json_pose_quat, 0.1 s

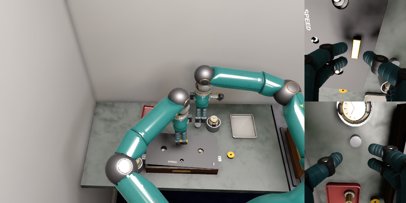R 580 -77 894, -1 0 -100, -87 48 1, 35, tips 0 -27 146, 12 26 146, -12 25 146. L 513 50 915, -3 -5 -100, 89 -45 0, 21, tips 0 20 145, 12 -19 147, -12 -19 147. Base. Camera -27 391 1963, 56 -24 -79, -45 -89 -4
{"right": {"position": [0.580, -0.077, 0.894], "rotation": [0.002, 0.508, -0.861, -0.002], "gripper": 0.035, "thumb": [0.000, -0.027, 0.146], "index": [0.012, 0.026, 0.146], "middle": [-0.012, 0.025, 0.146]}, "left": {"position": [0.513, 0.050, 0.915], "rotation": [0.015, 0.851, 0.524, -0.025], "gripper": 0.021, "thumb": [0.000, 0.020, 0.145], "index": [0.012, -0.019, 0.147], "middle": [-0.012, -0.019, 0.147]}, "base": [0.000, 0.000, 0.000]}

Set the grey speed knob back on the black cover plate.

{"right": {"thumb": [0.000, -0.027, 0.145], "middle": [-0.012, 0.026, 0.146]}, "left": {"gripper": 0.030, "thumb": [0.000, 0.024, 0.145], "index": [0.012, -0.023, 0.147], "middle": [-0.012, -0.023, 0.147]}}
